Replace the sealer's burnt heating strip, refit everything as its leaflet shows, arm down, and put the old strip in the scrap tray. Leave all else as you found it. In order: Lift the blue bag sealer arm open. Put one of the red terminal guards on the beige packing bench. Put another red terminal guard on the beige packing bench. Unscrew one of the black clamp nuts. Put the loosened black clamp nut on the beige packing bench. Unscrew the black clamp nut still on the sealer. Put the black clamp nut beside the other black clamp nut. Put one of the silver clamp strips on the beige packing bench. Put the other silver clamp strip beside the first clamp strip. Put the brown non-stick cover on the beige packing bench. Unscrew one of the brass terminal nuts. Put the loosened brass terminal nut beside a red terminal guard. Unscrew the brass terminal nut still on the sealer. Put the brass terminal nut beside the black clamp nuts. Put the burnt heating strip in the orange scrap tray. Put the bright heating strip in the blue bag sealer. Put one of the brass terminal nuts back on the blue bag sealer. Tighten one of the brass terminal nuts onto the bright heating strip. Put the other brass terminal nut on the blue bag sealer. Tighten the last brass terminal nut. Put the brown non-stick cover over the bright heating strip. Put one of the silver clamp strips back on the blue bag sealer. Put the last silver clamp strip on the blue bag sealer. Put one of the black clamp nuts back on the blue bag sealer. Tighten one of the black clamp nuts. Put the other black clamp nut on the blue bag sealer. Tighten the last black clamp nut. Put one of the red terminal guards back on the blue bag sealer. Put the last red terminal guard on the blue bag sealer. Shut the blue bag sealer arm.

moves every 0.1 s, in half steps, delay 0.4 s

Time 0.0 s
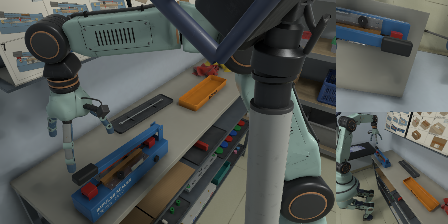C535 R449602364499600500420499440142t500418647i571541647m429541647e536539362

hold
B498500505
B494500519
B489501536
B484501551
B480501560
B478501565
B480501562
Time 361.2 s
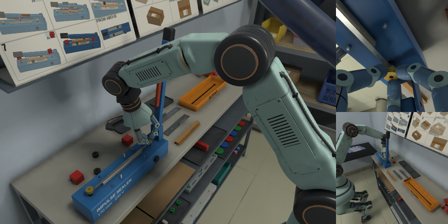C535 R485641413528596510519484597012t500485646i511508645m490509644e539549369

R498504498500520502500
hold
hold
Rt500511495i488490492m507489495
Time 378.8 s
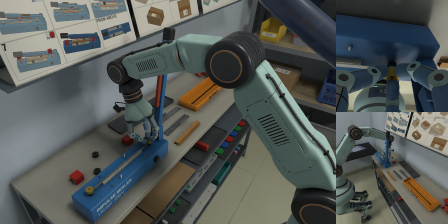C535 R485641414526596487582485555012t500485646i513506645m489507644e537554376

R498496500500482500500
R494488497500444500500m500500501
R490486495500416500500t500498500i501501501m500500501
R495492491500408500500i502502501m499500501
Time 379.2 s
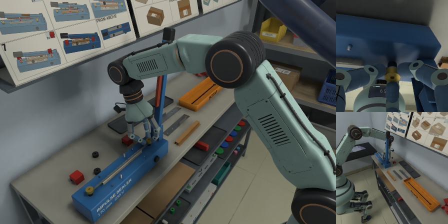C535 R486641414526596487582485555019t500482646i515507645m485509644e537554376

R501498492500406500500t500497501i503503501m498501501
R503500492500406500500i502502501m498501501
R505500492500406500500m498501501
R505500492500408500500i501501501
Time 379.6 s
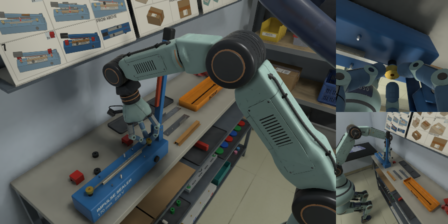C535 R484639414529596498557485581020t500482646i515508645m484510645e537552373

R507498493500406500500t500499500
R507498495500406500500m499500500
R508500497500406500500
R508500499500406500500
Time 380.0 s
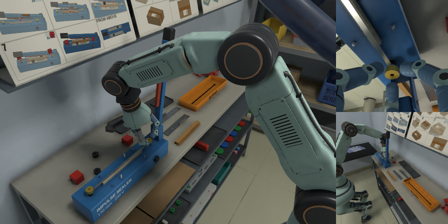C535 R485639412523596517490485598025t500479647i518510646m483510646e542546367

R510500501500408500500
R510500501500406500500
R508504503500406500500
R503510506498408500500
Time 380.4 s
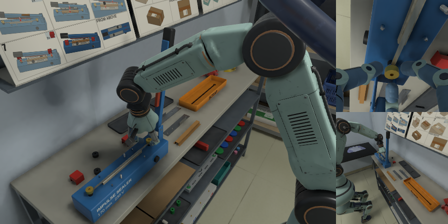C535 R486639412506595529428484567027t500478647i519511647m482511646e551539361

R501514510500424500500
R499508508500458500500
R500502502500486500500
hold
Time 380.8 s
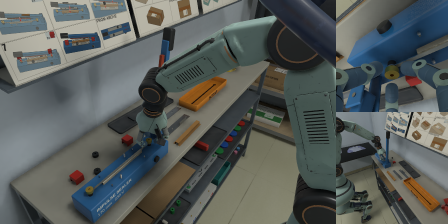C535 R487640412486595527401484504027t500478647i519511647m481510646e560535359

hold
Rt500505500i496497500m504498500
hold
Rt500505500i496497500m504498500
